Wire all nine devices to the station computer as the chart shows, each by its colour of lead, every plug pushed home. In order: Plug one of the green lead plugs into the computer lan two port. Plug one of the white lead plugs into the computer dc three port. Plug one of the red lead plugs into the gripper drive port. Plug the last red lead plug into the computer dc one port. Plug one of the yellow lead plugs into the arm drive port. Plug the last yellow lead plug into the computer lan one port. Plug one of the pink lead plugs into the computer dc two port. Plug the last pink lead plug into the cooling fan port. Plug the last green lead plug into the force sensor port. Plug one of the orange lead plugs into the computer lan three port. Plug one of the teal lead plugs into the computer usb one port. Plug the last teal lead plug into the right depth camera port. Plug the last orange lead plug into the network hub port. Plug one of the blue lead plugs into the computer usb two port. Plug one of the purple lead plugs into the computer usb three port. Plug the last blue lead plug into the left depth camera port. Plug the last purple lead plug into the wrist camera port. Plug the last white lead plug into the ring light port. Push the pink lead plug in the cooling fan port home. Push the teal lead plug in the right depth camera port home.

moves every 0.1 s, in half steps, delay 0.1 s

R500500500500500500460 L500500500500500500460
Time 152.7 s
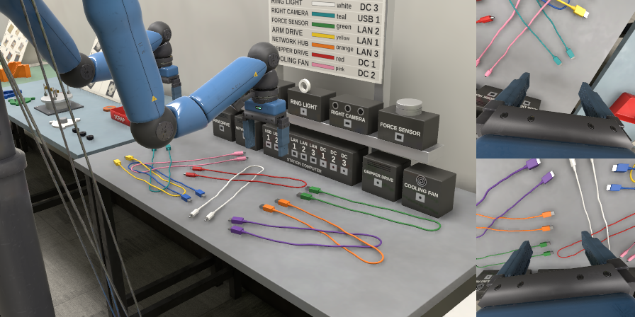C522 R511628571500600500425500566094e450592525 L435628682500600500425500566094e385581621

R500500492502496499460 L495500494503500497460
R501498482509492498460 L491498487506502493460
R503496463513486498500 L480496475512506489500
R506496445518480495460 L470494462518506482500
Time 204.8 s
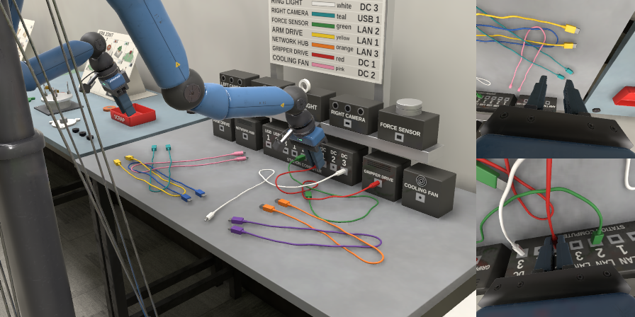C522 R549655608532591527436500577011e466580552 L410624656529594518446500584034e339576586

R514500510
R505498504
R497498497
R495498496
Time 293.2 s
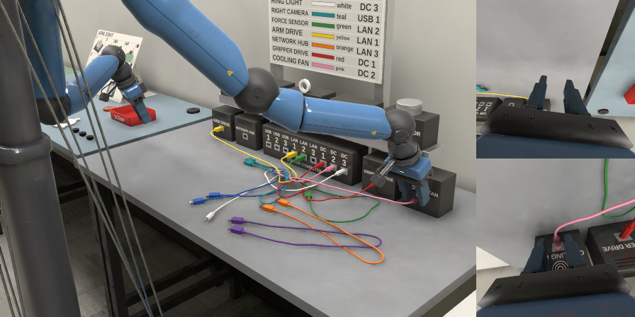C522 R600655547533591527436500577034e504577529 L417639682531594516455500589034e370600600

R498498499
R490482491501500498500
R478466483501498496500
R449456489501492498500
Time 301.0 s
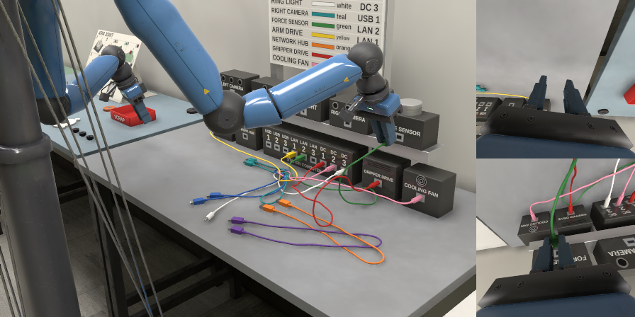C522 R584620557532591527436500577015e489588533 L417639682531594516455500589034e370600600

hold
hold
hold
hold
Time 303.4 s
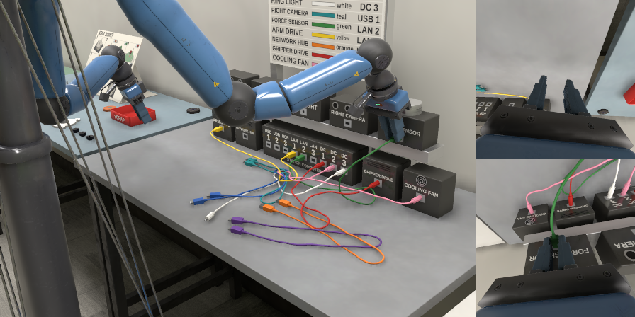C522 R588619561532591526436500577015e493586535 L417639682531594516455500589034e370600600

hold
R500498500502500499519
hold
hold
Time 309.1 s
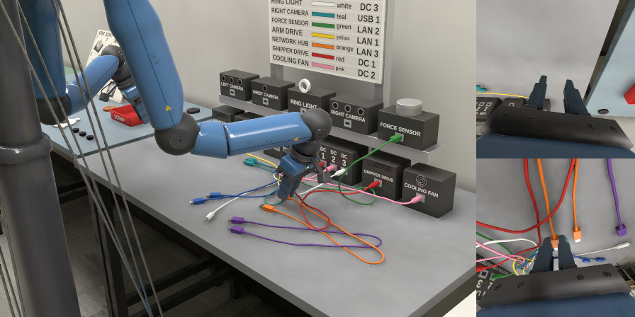C522 R522654568472591529425498434015e460599532 L417639682531594516455500589034e370600600

R508482529482552497500
R511504534480560496500
R513510539483564493500
R513510541488566490500
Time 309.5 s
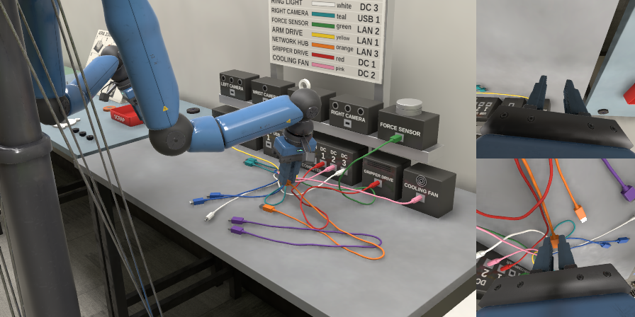C522 R524650575486596525405494470015e457600533 L417639682531594516455500589034e370600600

R512508543493564489500
R513504546498562491500
R513502548503562490500
R514498552505562489500
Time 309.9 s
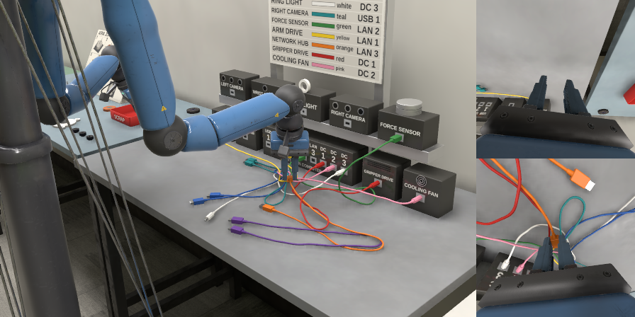C522 R527652585505597522402501519015e454600533 L417639682531594516455500589034e370600600

R512494556510560488500
R513492560516558490500
R516494565521556492500
R524498568521548492500
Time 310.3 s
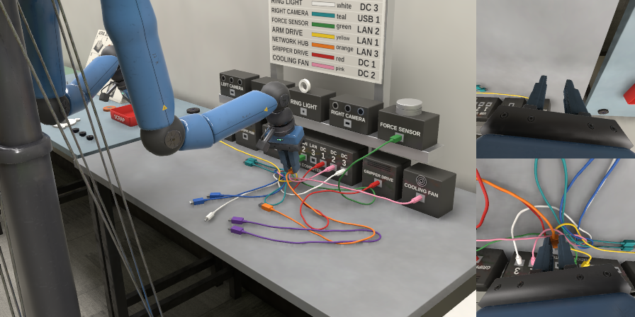C522 R530651598524594524421504561015e453600535 L417639682531594516455500589034e370600600

R533506564516534494500
R537512551509518497500
R533516535504506499500
R523512520
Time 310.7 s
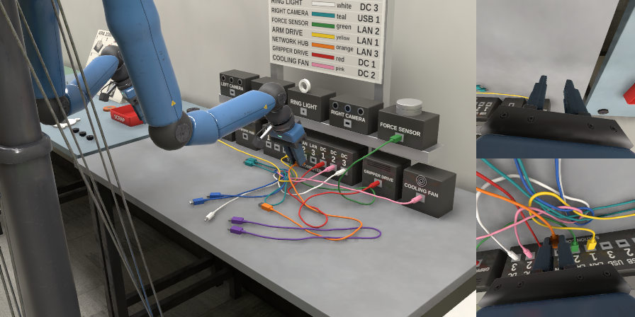C522 R537653610533591527436500577015e459598542 L417639682531594516455500589034e370600600

R510504507
hold
hold
hold
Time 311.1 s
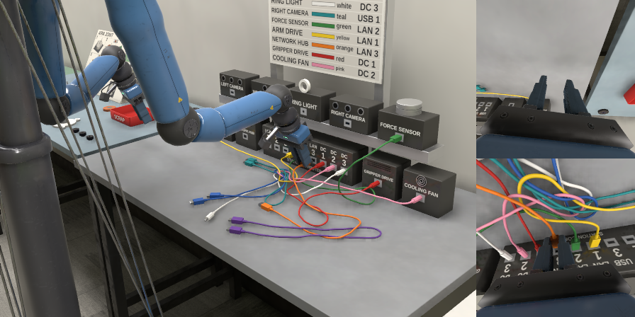C522 R539654612533590527436500577015e461598543 L417639682531594516455500589034e370600600

hold
hold
hold
hold
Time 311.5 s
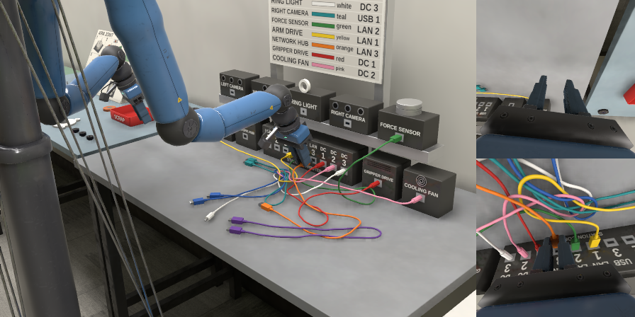C522 R539654612532591527436500577015e461598543 L417639682531594516455500589034e370600600

hold
hold
R505498504500502500500
R510498507
R512500510
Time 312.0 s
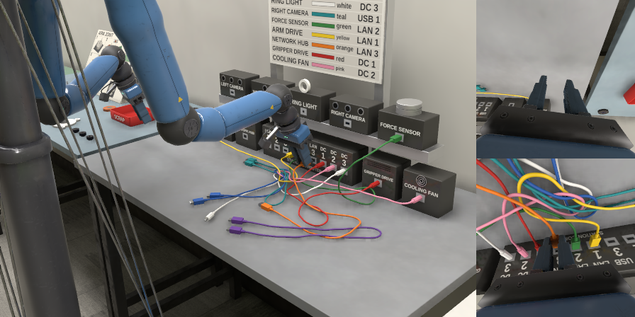C522 R540654613533591527436500577015e462598544 L417639682531594516455500589034e370600600

R512500510
R514498510
R517498513
R520498516
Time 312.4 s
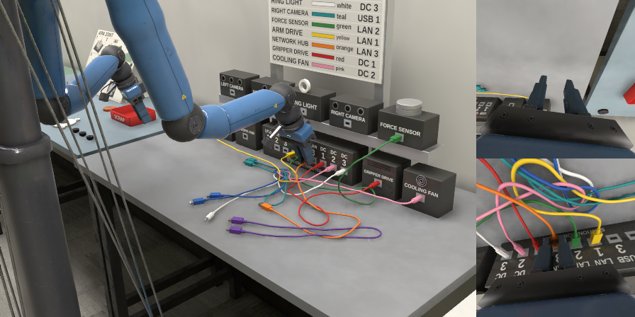C522 R542654615532591527436500577015e464596546 L417639682531594516455500589034e370600600

R522500517501500498500
R519500514
hold
R507500504
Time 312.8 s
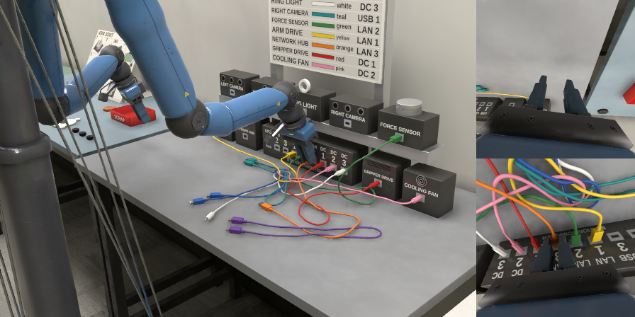C522 R543654615531591526436500577015e466596548 L416639682531594516455500589034e370600600

R499500498
R497498497
hold
hold
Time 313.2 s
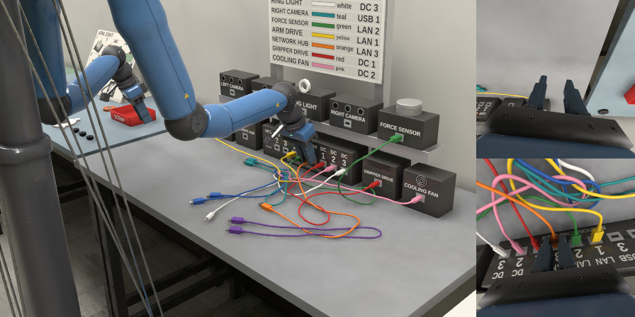C522 R543654615532591527436500577015e464596546 L417639682531594516455500589034e370600600

hold
R499498498500500500519
hold
hold
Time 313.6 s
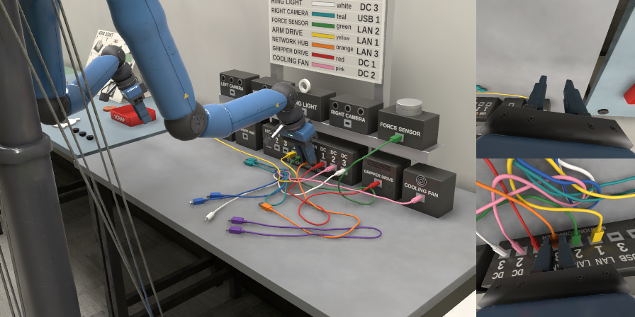C522 R543654615532591527436500577015e464596546 L417639682531594516455500589034e370600600

hold
hold
hold
R498498499
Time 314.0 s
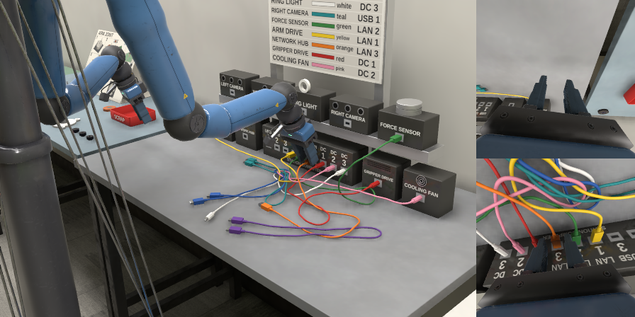C522 R543654615533591527436500577034e464596546 L417639682531594516455500589034e370600600

R490486493
R479472485500498500500
R459462484498488501500
R443460489493474502500
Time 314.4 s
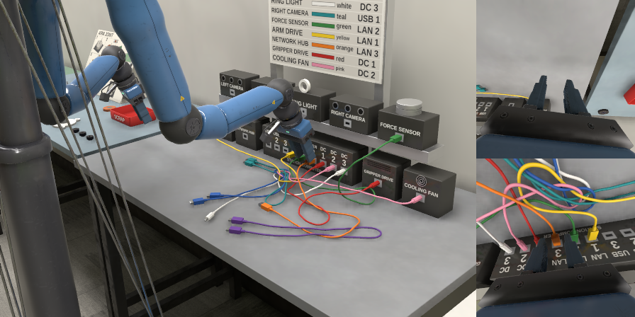C522 R538649612531591527433500574034e460598543 L417639682531594516455500589034e370600600

R442476512491458503500
R446496534490444505500
R451508544492438506500
R455512545493436504500
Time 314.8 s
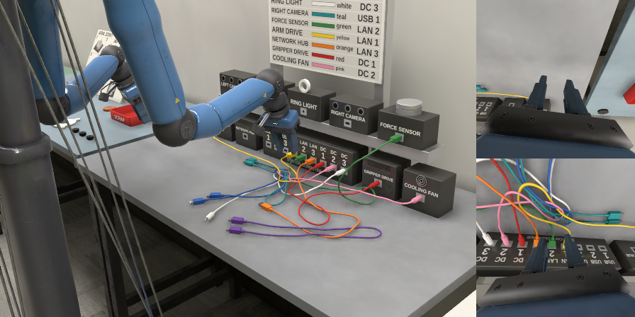C522 R526646618517594531410502543034e459598544 L417639682531594516455500589034e370600600

R455512545495436503500
R454510543497436503500
R453506538501436504500
R454504536503438505500
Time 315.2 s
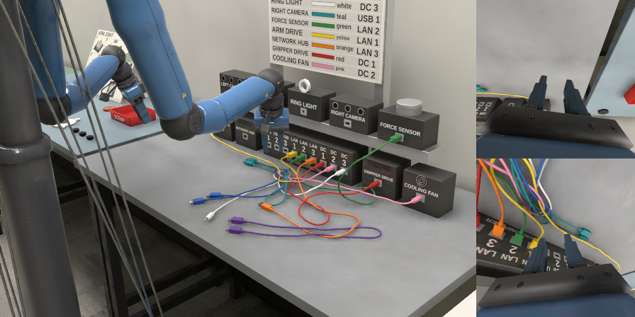C522 R516649627499595532400501494034e463596549 L417639682531594516455500589034e370600600

R454504536503438505500
R454502536505436506500
R454500534509438505500
R455498530511442505500
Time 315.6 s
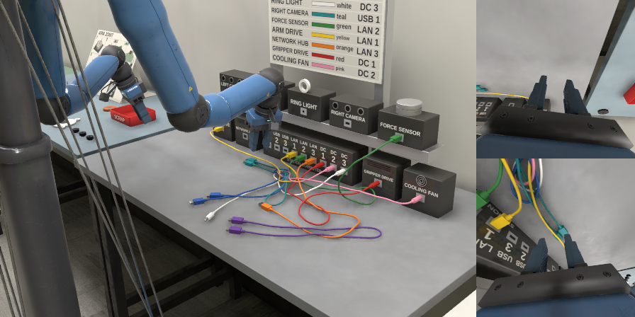C522 R505649635480593531414499448034e466593555 L417639682531594516455500589034e370600600

R464498523509452505500
R475498515507466504500
R488498507504482501500
R498498501
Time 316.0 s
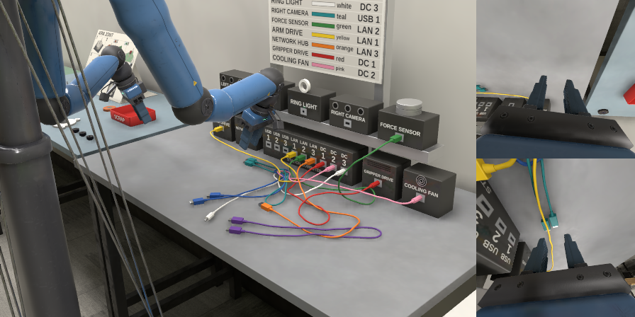C522 R499649639469591529432500427034e468591559 L417639682531594516455500589034e370600600

hold
hold
R500500500500500500478
hold
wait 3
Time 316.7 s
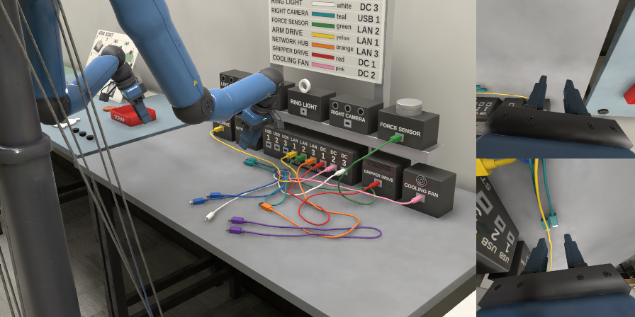C522 R499649639469591529432500427021e468591560 L417639682531594516455500589034e370600600

hold
R501502498498500499500
R503514490488500490500
R507528483475500478500
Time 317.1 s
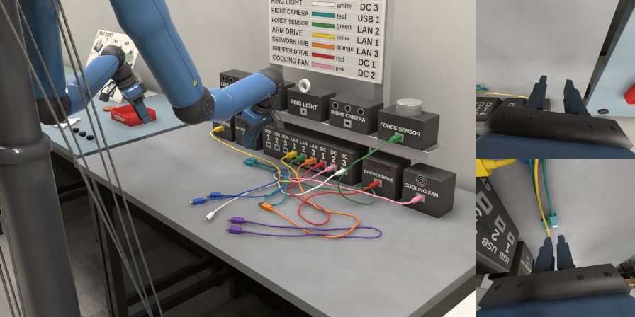C522 R500650639471592527432500427012e468591560 L417639682531594516455500589034e370600600

R518534476464500466500
R525532472459500456500
R528530477463500457500
R525530485471500464500
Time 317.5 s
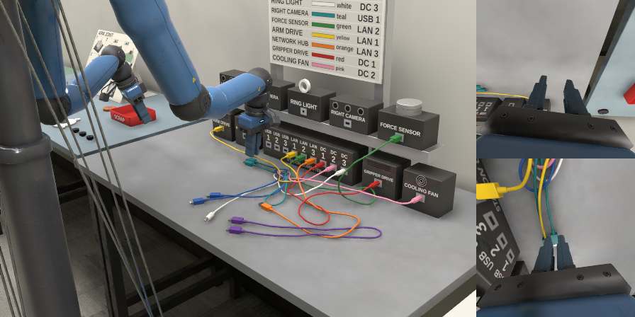C522 R504657633497600501432498427012e465590566 L417639682531594516455500589034e370600600

R515530492484500478500
R503528497
R501516498
hold
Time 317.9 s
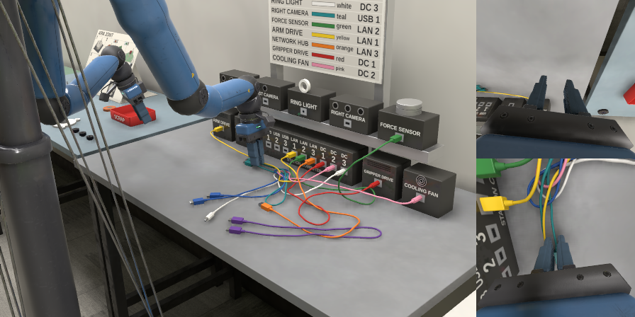C522 R506664632510599490431499427012e465588569 L417639682531594516455500589034e370600600

R500500500
hold
hold
R500500500500500500488
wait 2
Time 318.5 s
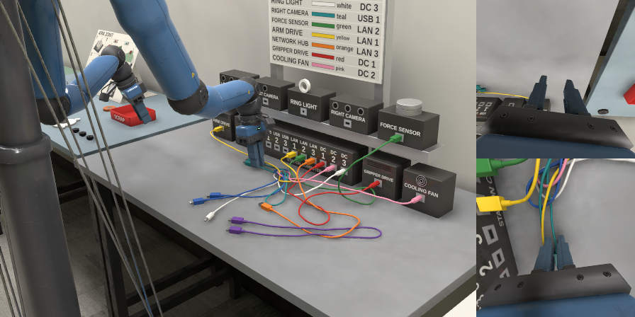C522 R507664632510599490431500427012e465588569 L417639682531594516455500589034e370600600

hold
hold
hold
R498496499
R493486504500498500500
